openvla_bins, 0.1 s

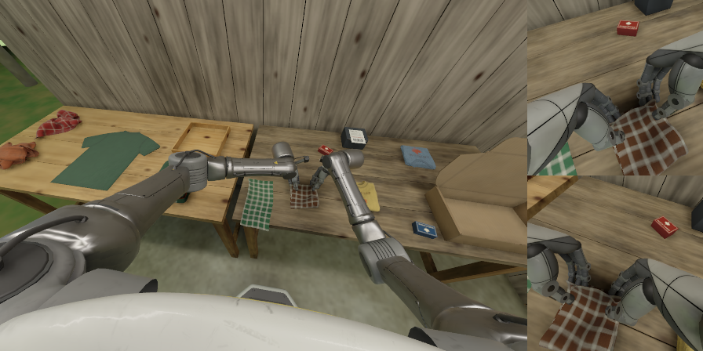R 240 52 842, -40 80 44, 14 -42 90, 19, tips 16 33 134, 25 68 135, 6 68 135, -12 69 132. L 158 51 848, 27 89 36, -14 41 -90, 21, tips 16 -32 134, 25 -69 136, 7 -69 135, -12 -70 131. Base. Head 9 52. Camera 732, 0 -62 -79

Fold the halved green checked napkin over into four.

128 125 130 132 129 127 60 127 126 128 128 129 128 128 130 128 128 129 128 128 124 131 135 128 126 62 128 130 128 128 126 128 128 126 128 128 126 128 128 128 128 128 128
